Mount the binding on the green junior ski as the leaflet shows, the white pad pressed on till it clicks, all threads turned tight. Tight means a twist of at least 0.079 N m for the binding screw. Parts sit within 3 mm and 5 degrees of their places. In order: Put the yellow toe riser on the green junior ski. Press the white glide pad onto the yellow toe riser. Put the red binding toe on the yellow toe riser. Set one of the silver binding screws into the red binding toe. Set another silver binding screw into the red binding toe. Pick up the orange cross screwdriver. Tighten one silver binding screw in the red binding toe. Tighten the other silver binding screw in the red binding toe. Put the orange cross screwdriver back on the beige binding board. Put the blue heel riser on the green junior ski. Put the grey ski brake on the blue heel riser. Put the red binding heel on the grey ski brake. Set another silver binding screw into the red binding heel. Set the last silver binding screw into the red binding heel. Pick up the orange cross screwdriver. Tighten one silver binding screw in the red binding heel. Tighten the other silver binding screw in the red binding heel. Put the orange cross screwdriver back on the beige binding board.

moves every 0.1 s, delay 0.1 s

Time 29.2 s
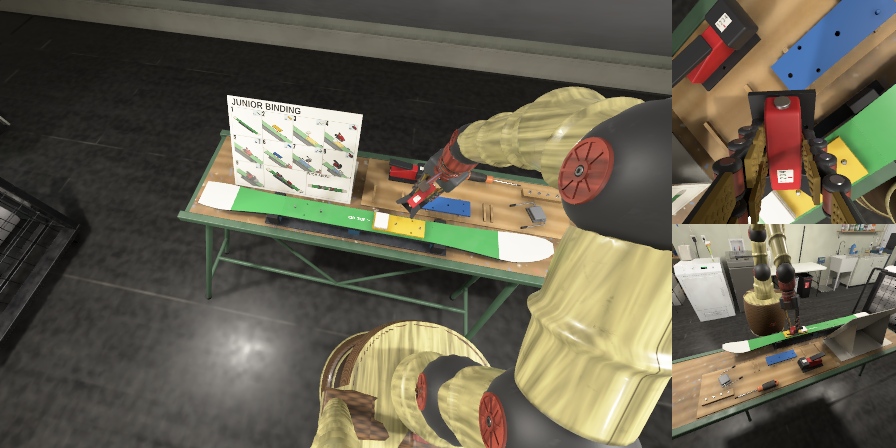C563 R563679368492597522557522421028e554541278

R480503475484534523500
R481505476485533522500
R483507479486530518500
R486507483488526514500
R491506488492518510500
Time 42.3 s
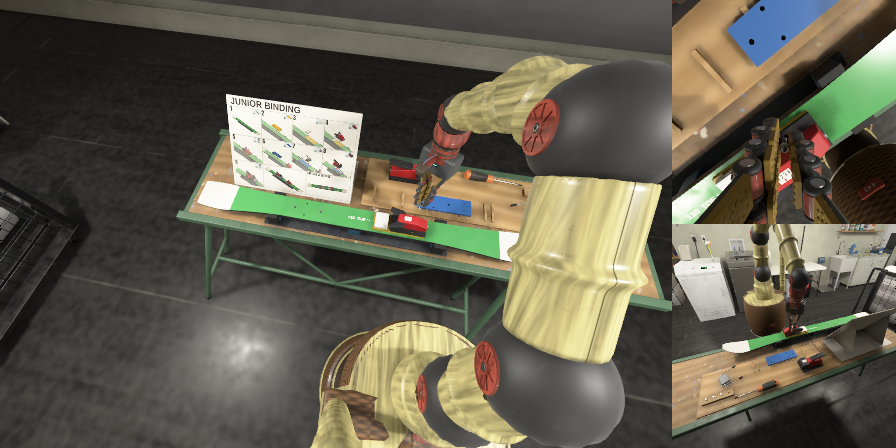C563 R562681363497599484569490428007e554546293

R501517495
R501511497
R500504498
R500500498
hold
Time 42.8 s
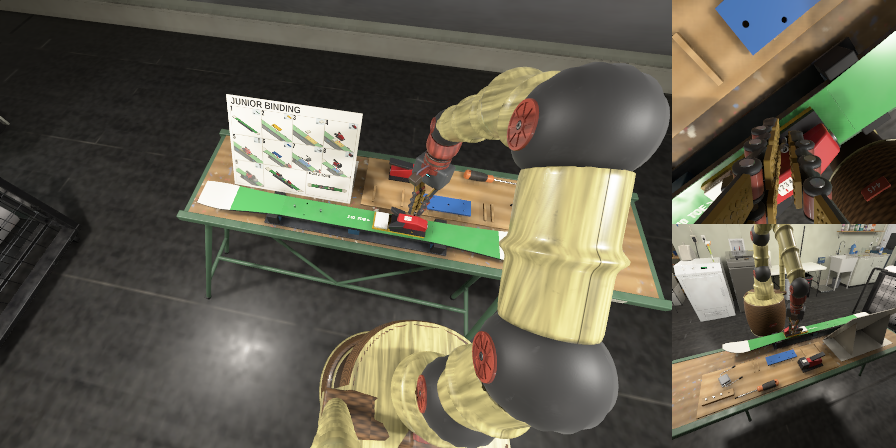C563 R560690362496598481569489429007e554550298

hold
hold
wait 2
R502499499
hold
R502499499
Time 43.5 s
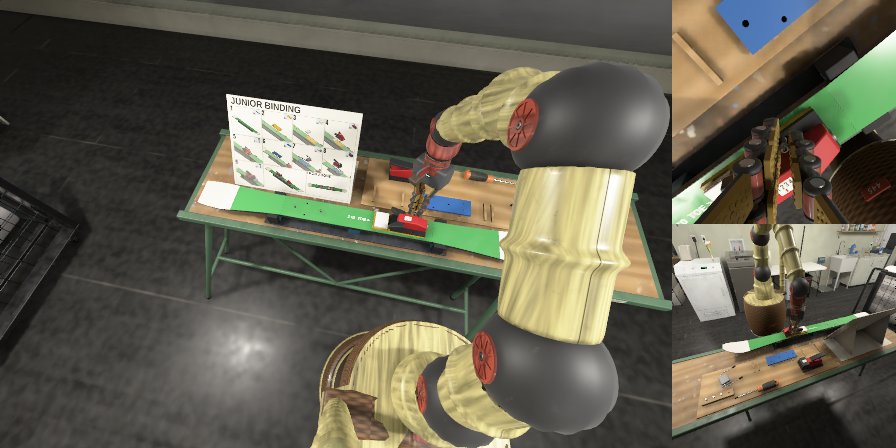C563 R560690361496598482569489429007e555550298

hold
hold
R500499497
R500500495
R500501495
R500501497
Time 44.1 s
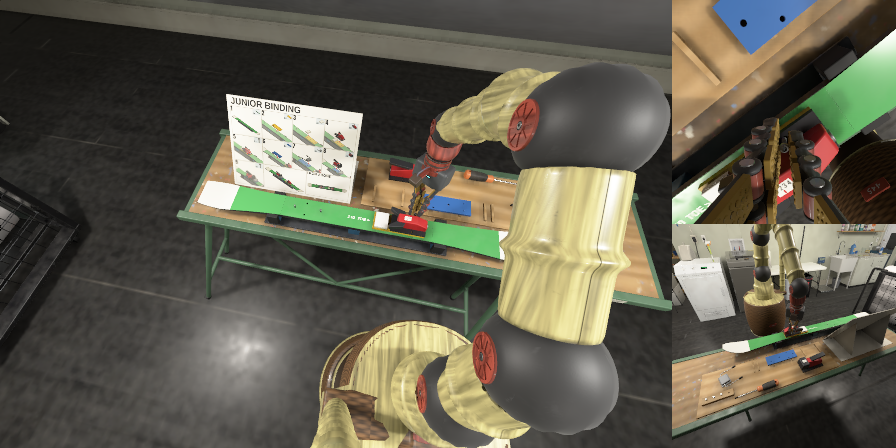C563 R560690361496598482569489429007e555550298

R501501498
R501501498
R501502498
R500503498
R500504498
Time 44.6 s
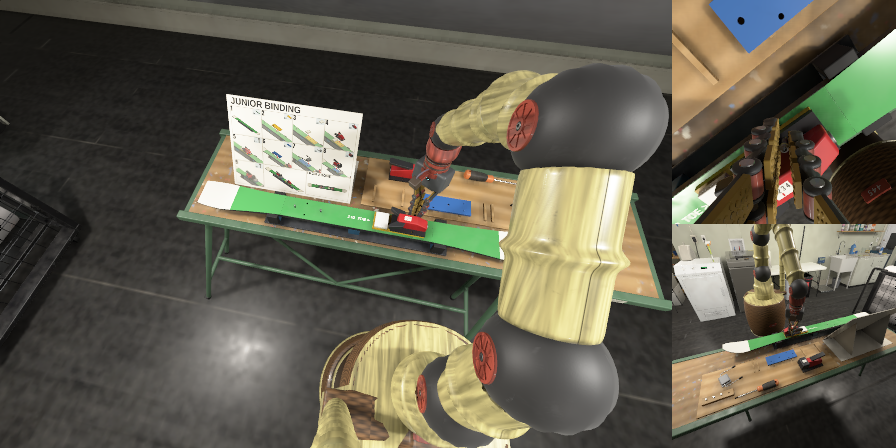C563 R560691360496598482569490429007e555550298

R500503498
R501503498
hold
hold
hold
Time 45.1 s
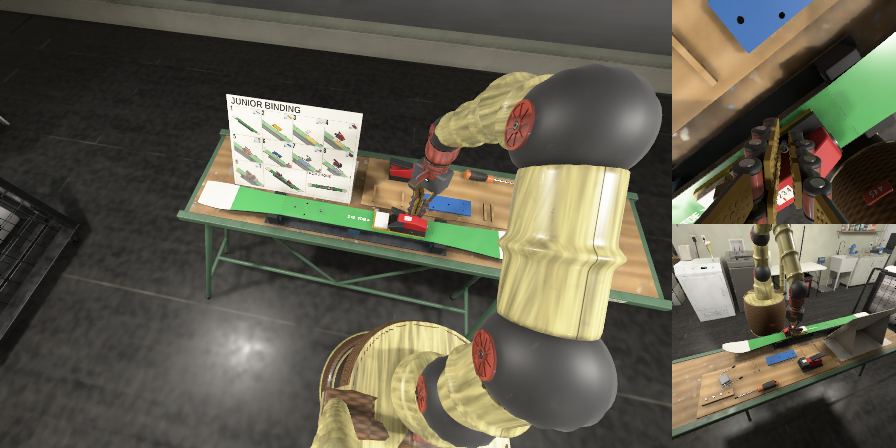C563 R560693360496598481569489429007e555551299

R501501498501500500510
R501501498501500500505
hold
hold
hold
hold
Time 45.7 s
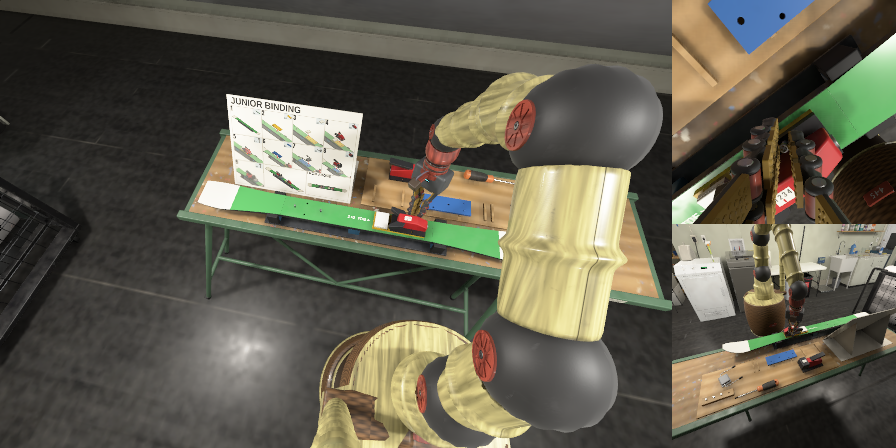C563 R560693360496598482569490428011e555551299

hold
R500498498
hold
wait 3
R501494500
R501488502
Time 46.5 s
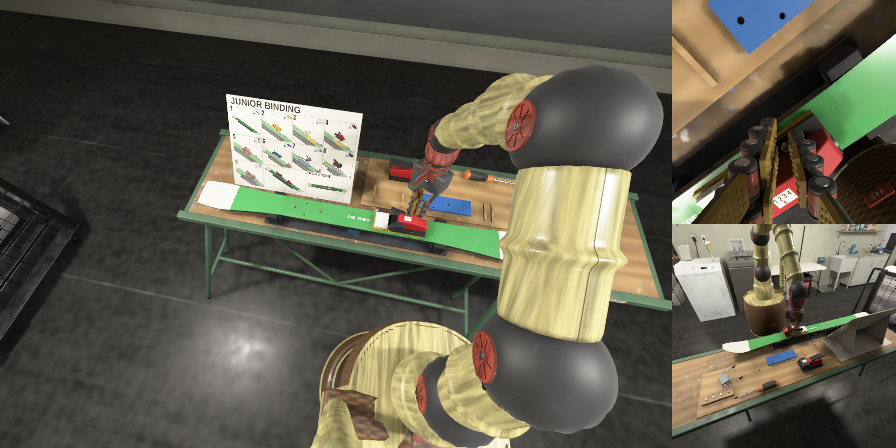C563 R560693360496598482569490429012e555551299

R502480505
R504474506500498500500
R512471507504492500500
R523471507509485500500
R535476509518478498500
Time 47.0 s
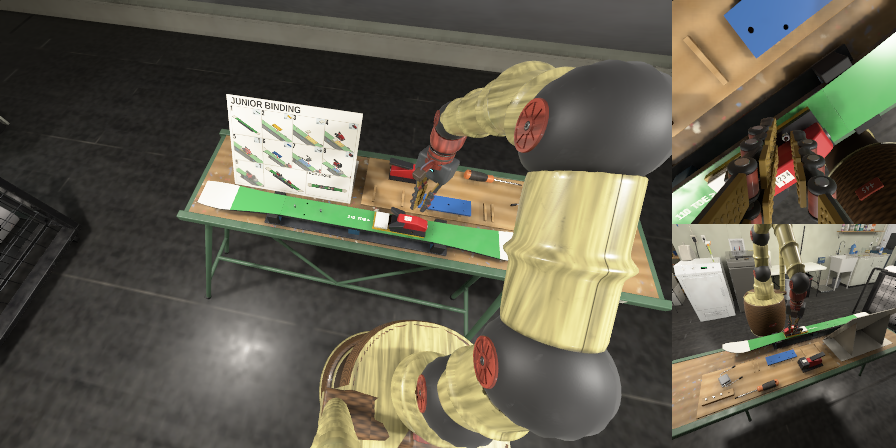C563 R561685363496598483571490430013e555547294

R544482511525474495504
R548487512528471489500
R550490513527471485500
R551494513518471484500
R554497513508471483500
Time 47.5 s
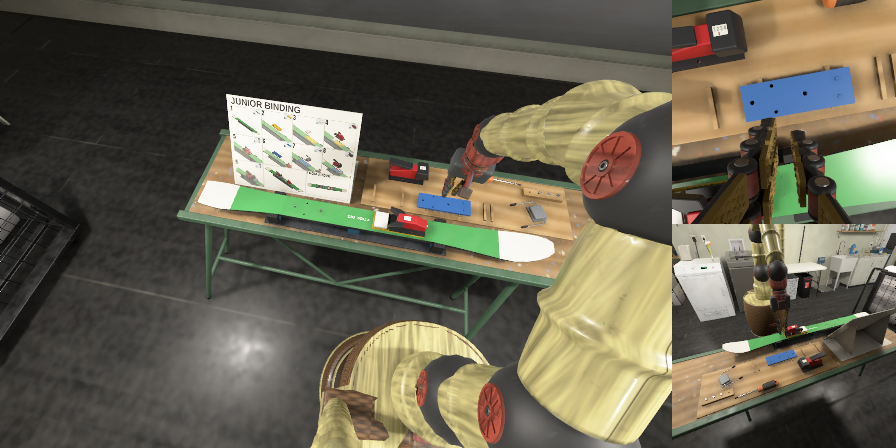C563 R584675370508596527596500472014e558539276

R555501513501470483500
R556503512497471484500
R556503511496471484500
R555505511495471484500
R554507510494472484500
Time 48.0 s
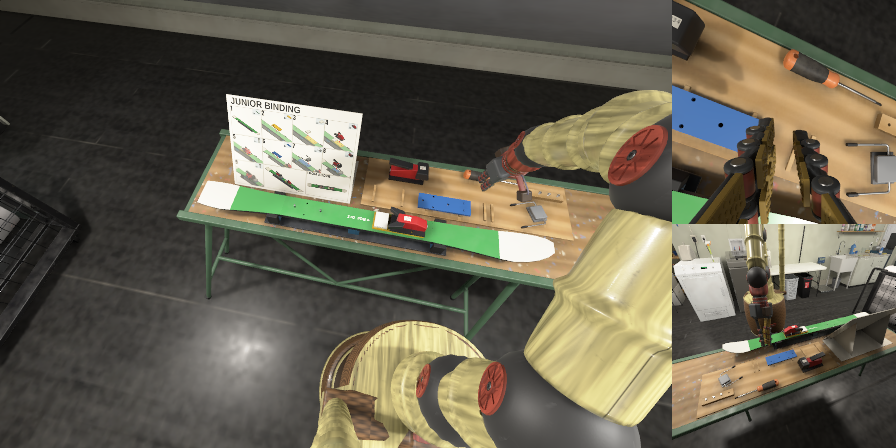C563 R613675377516592537593473525017e567543280

R553510511494472484500
R552513511494471484500
R552516511493471484500
R551518510489471488500
R548520509484472493500
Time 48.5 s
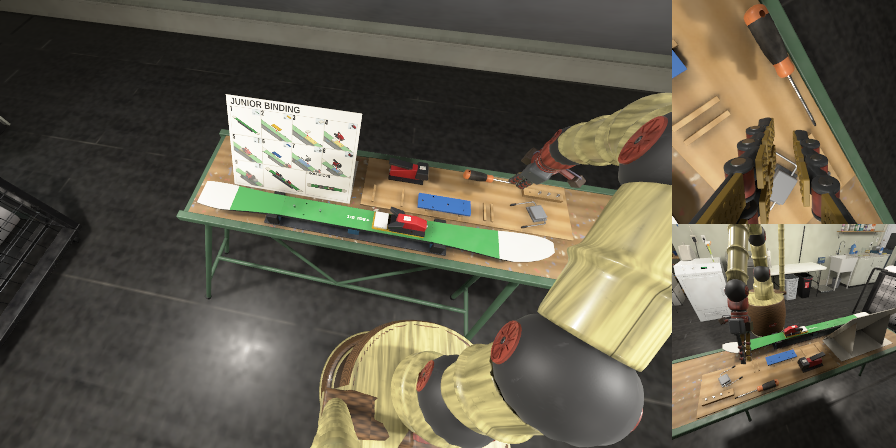C563 R639681383522591536561458567017e581552290

R542520508481474500500
R535520507480476505500
R530520506481478507500
R528521505484478507500
R525521504488479506500
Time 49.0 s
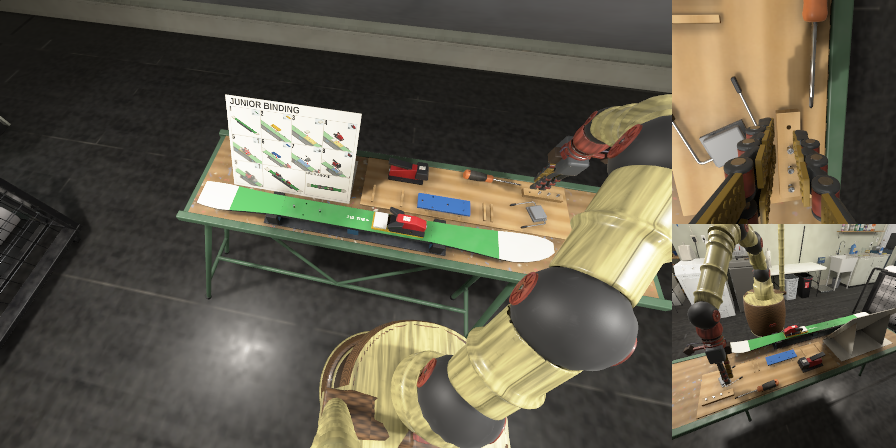C563 R663693387508599512515487598017e600573307

R518516502494484504500
R511510501498490501500
R504503500500495500500
R500500500
R499499500501499499500
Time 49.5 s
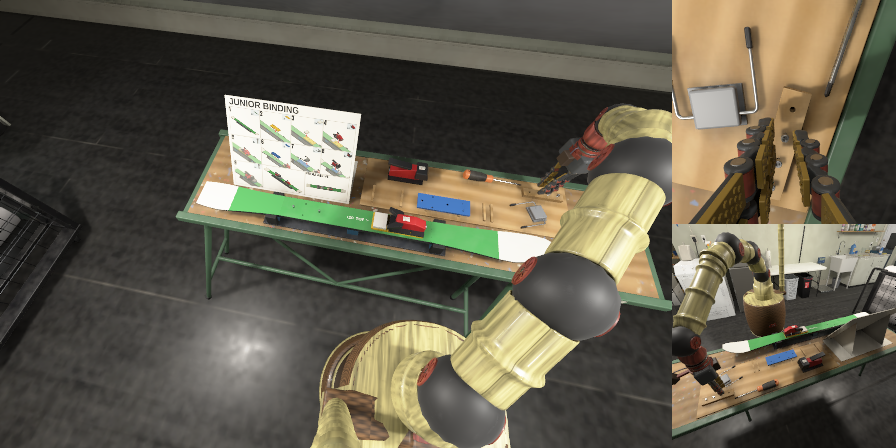C563 R672701389499600500489500599017e610589314

Re500518500
R499499499500500500500
hold
hold
hold
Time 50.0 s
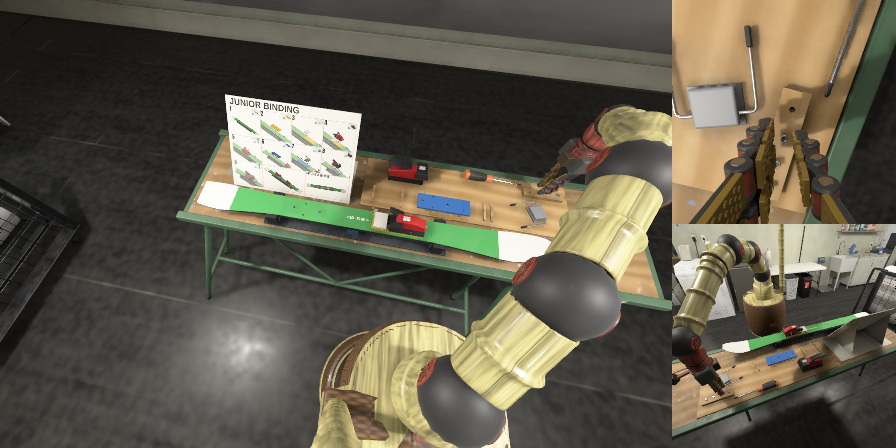C563 R672702389499600500489500599017e610590314

hold
R497497499
Re498512500
R497497499
hold
hold
